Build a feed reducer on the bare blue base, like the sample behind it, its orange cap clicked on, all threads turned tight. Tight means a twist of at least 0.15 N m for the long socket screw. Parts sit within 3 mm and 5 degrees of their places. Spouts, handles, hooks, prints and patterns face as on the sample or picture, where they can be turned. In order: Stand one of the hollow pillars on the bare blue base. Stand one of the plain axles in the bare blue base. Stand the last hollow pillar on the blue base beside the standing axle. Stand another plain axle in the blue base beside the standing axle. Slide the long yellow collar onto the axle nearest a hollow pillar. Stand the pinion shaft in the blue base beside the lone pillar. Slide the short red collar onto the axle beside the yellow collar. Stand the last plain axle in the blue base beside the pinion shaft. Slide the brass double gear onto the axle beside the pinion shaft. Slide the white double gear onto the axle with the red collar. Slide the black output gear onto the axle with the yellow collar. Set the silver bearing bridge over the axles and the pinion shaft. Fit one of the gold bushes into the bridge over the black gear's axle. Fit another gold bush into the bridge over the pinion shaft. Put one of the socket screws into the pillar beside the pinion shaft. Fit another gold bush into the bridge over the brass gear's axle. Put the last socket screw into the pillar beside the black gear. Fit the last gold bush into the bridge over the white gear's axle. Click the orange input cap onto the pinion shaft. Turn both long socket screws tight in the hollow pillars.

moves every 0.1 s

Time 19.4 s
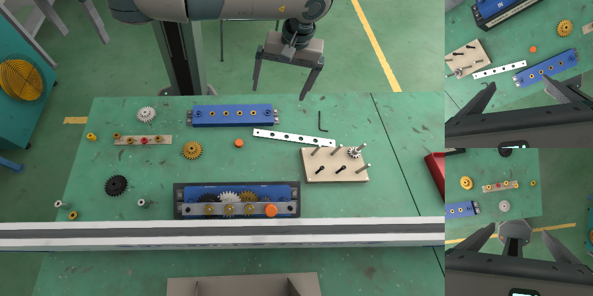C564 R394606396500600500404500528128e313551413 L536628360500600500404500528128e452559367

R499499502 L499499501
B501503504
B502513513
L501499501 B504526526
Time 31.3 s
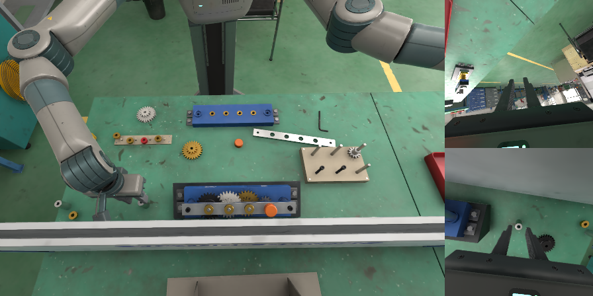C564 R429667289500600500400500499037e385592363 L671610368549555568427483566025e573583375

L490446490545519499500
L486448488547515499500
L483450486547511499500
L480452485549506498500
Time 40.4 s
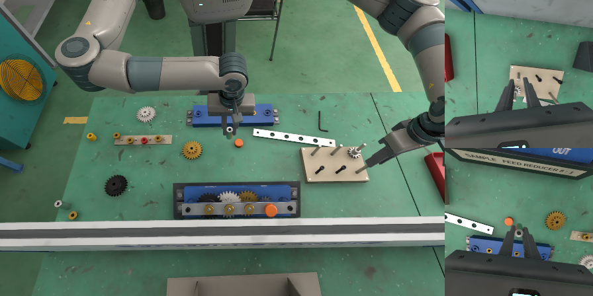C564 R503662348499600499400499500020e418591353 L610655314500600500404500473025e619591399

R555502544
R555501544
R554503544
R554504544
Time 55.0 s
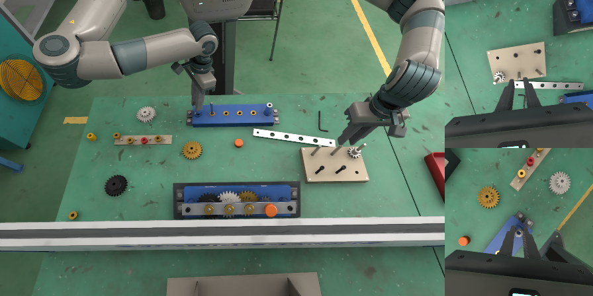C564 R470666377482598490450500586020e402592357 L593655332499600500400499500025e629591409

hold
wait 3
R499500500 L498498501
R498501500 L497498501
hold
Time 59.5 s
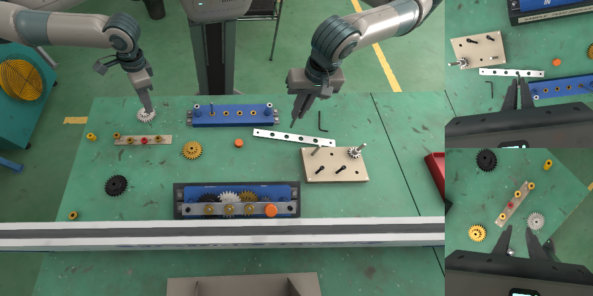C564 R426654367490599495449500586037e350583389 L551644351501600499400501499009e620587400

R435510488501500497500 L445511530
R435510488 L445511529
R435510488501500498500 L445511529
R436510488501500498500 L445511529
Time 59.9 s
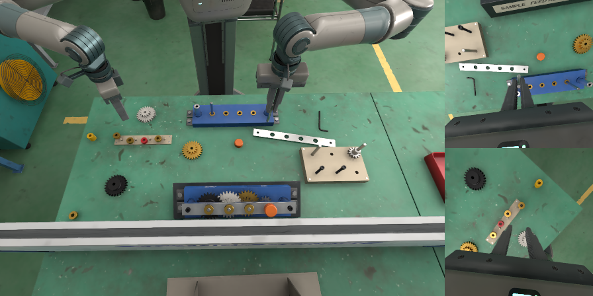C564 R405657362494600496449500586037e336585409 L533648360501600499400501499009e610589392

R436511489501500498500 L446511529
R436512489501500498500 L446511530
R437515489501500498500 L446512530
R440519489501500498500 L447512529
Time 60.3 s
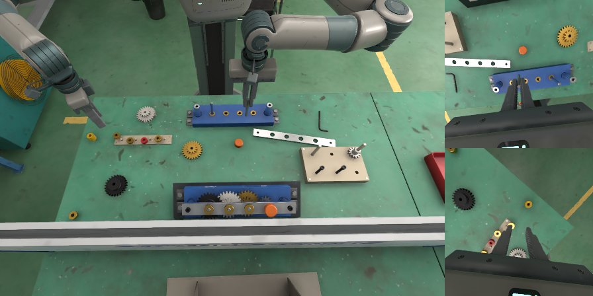C564 R383662358497600498449500586037e330586423 L514652369501600499400501499009e597593384

R448523490501500498500 L452513526
R459526493 L459513522
R474524496500500499500 L472513516
R487520499 L483512510
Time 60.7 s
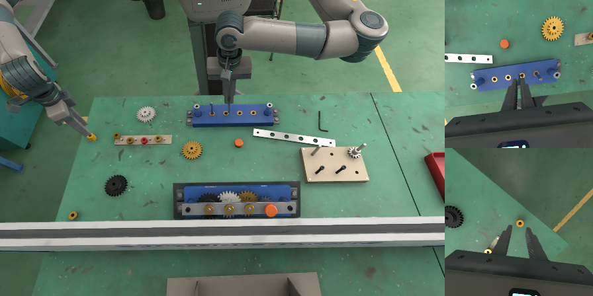C564 R368670355500600500449500586037e328587428 L499657376501600500400501499009e584596379

R496512500 L493508506
L498504503
hold
hold
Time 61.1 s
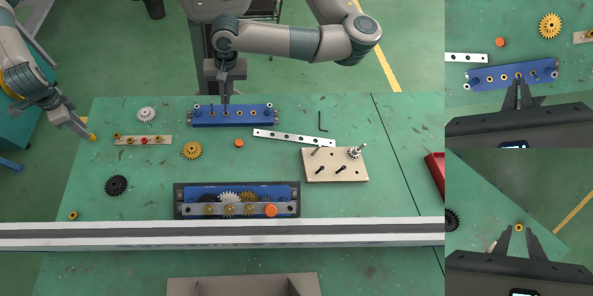C564 R367673354500600500449500586037e328587428 L497659377500600500400500499009e582598379

hold
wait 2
R502498501 L503499501
R503498501
L503499501
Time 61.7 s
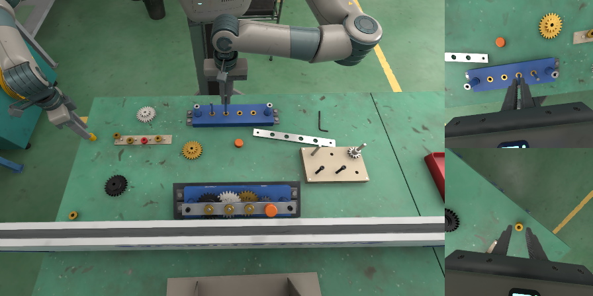C564 R367673354500600500449500586037e328587428 L498659377500600500400500499009e582598379

hold
hold
hold
R500504502 L501500502
R500510502 L501501503
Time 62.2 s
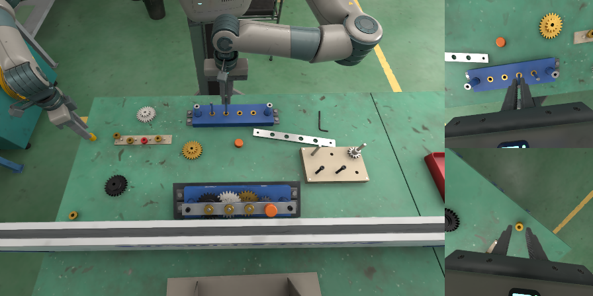C564 R367674354500600499449500586037e328587428 L498659377500600500400500499009e582598379

R500518502 L501504503
R500522502 L500506502
R500520501500500499500 L500509502
R501515501 L500511502
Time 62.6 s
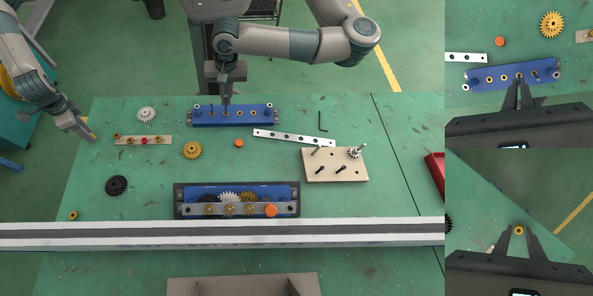C564 R367681354500600500449500586037e329588427 L498661377501600500400501499009e582599379

R501509501 L501513502
R501504501500500500463 L501514502
L501513501
L501511501
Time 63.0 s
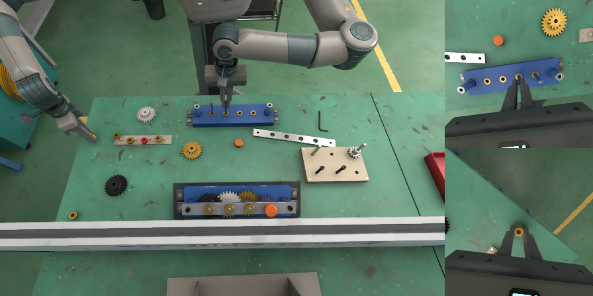C564 R367683354501600500449500586023e329589426 L498666377500600499400500499009e582602380

L501507501
hold
L501501502
hold
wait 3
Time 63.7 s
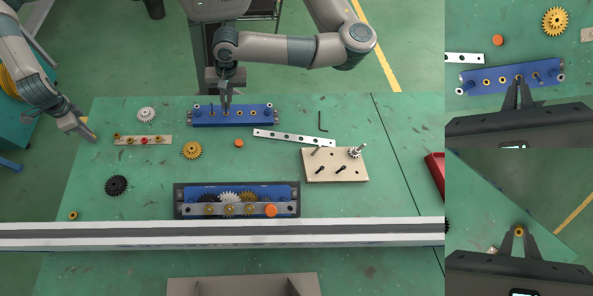C564 R367683354501600500449500586022e329589426 L498667377500600499400500499009e582603380

R502491502 L501501502500501500516
R505482502 L501499502
R515472503 L501490501
R527467506 L501477501500500500500
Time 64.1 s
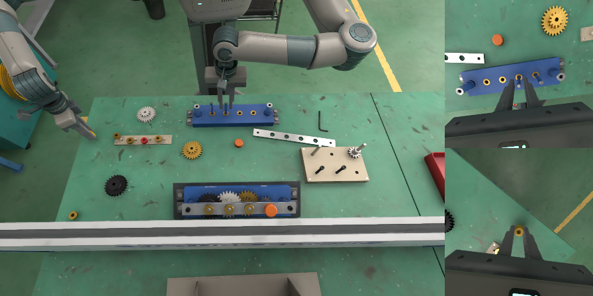C564 R368679355501600500449500586022e329588427 L498667377501600500400501500025e582603380

R540469508 L502460500500499500500
R549473510e505497481 L505448499500498500500
R554478510e508497475 L515441494500497500500
R556481510e510497472 L528443490500496500500
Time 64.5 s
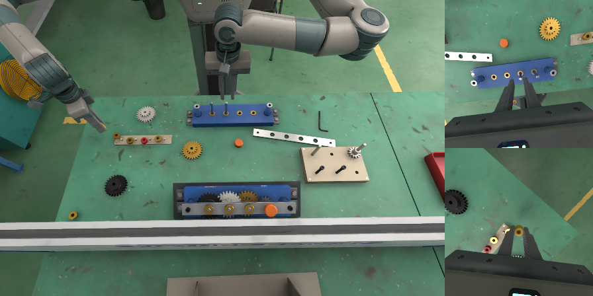C564 R385669358500600500449500586022e330587423 L500650376501600499400501498025e583594379

R558484511 L543454484500496500500
R558486512 L555467479500496500500
R559487512 L562482476501496500500
R558488511 L565493474500496500500
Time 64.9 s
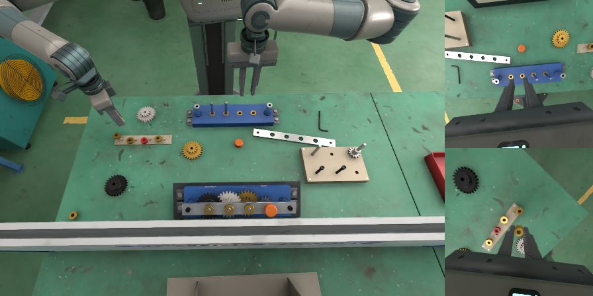C564 R404665362500600500449500586022e334587413 L518640369500600500400500493025e598586385

R558488511e523499457 L566501474500496500500
R558488511e527498455 L566505474500496500500e548503530
R558488511e530497453 L567507474500496499500e543502530
R558488512e534496452 L567507473500496499500
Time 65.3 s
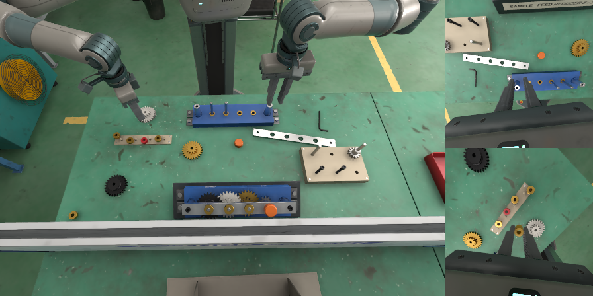C564 R423661365500600500449500586022e343586399 L539641361500600500401500488025e614587395

R558488512e537498452 L567508474500496499500
R558488511e541499452 L566507473499496500500
R558488511e545497452 L566508474499496500500
R558488511 L566507473499496500500
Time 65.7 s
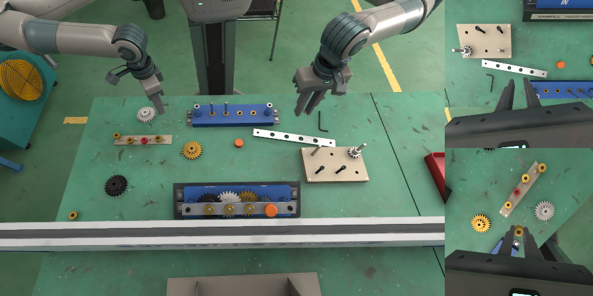C564 R439658368500600500449500586022e356586383 L558644353500600500401500485025e625588405

R558488512 L566508474500496500500
R558488511 L566507473499496500500
R557488511 L566507473499496499500
R557489511 L566507474499496499500
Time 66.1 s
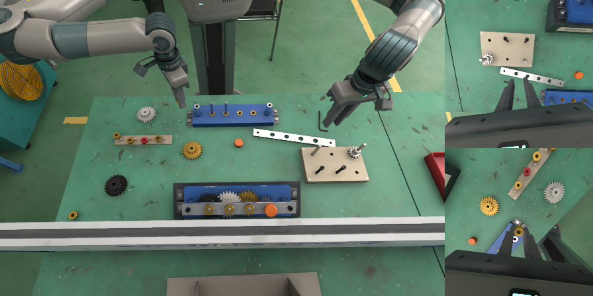C564 R460654372500600500449500586022e373584369 L583647343499600500402499480025e631589412

R557491512e561494467 L566508474499496499500
R557494511 L564509474499496499500
R552498510 L558510477499496499500e501501501
R544503509 L549510480
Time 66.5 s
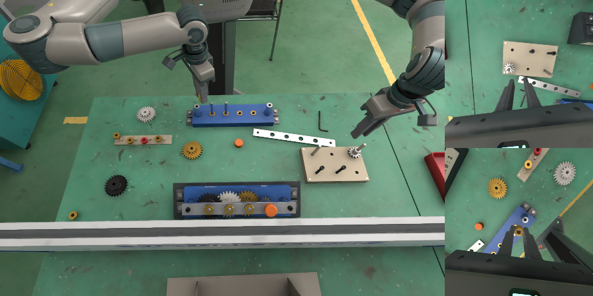C564 R479652376500600500449500586022e394582359 L604650335499600500403499475025e634590415

R529508507 L534511486500498499500
R515512505 L521511492
R505509502 L509508496
R500505501 L503503499499499499500
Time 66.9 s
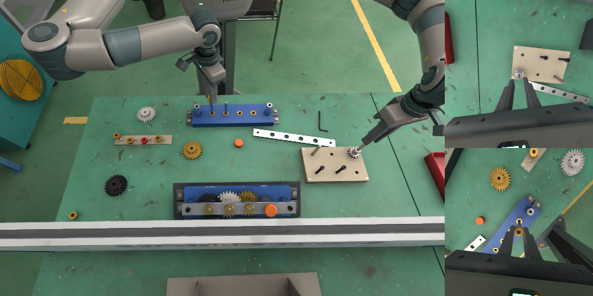C564 R485656377500600500449500586022e402584356 L612654332500600501403500474025e633591414

hold
hold
hold
hold
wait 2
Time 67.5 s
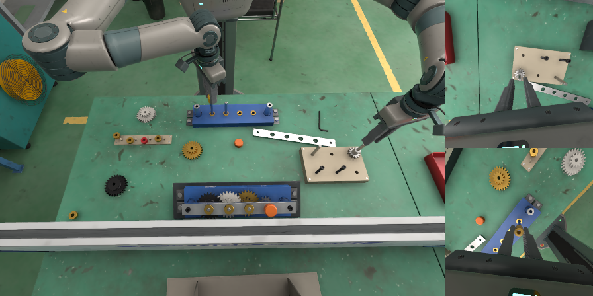C564 R485656377500600500449500586022e402585356 L612654332500600500404500473025e634591415

R497500501 L496498500
hold
R497500500
L498498501
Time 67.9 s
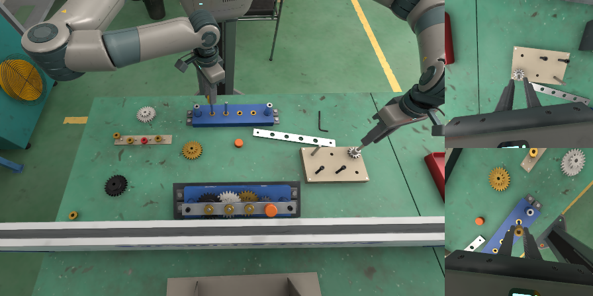C564 R484656377500600500449500586022e402585356 L611654332500600500404500473025e633591414

hold
hold
L499499501
R499501502 L499504501
R500503502 L499509501500501500500
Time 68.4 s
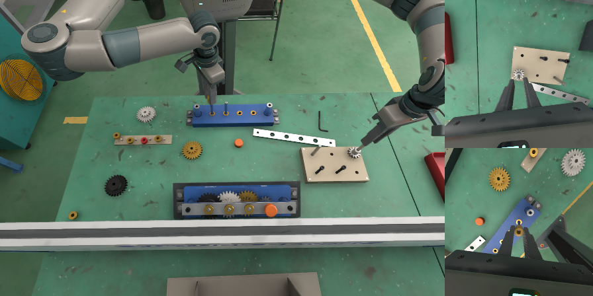C564 R484656377500600500449500586022e402585356 L611654332500600500404500473025e633591414

R500506502 L499513502
R500507501 L499514501
R499509501 L499514501
R499511501 L499514501
